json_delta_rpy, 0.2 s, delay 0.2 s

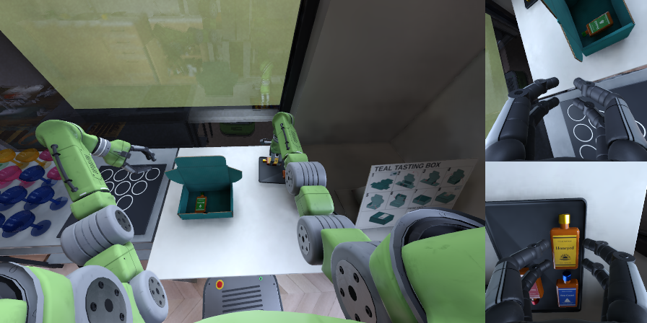R 649 -250 797, 0 0 -100, 98 -20 0, 51, tips 19 -33 146, 18 34 147, -18 34 147, -18 -34 146. L 555 326 971, 22 -48 -85, -81 39 -43, 22, tips 19 19 147, 18 -19 147, -18 -19 147, -18 19 146. Base. Head -7 52. Camera 109 -8 1492, 61 -7 -79, -12 -99 0

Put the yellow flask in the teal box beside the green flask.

{"right": {"position": {"x": 0.4, "y": 0.3, "z": -2.3}, "grip": 0.23, "thumb": {"thumb_x": 0.0, "thumb_y": 11.0, "thumb_z": -2.5}, "index": {"index_x": 0.0, "index_y": -16.7, "index_z": -3.4}, "middle": {"middle_x": 0.0, "middle_y": -15.7, "middle_z": -3.4}, "ring": {"ring_x": 0.0, "ring_y": 14.8, "ring_z": -3.4}}, "left": {"position": {"x": -0.3, "y": 0.1, "z": 0.1}}}
